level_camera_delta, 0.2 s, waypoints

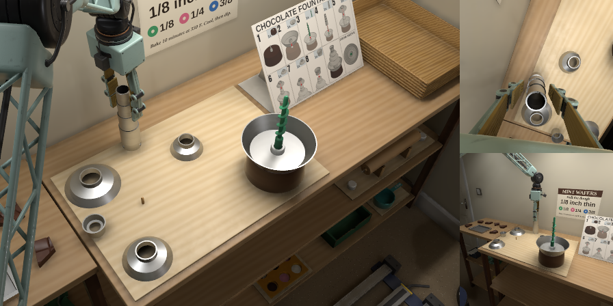R -250 1016 1017, 0 100 0, 79 0 -62, 72. Base. Camera 1187, 3 77 64, 100 -4 0

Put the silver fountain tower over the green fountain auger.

R500500500500500500462 B500500500
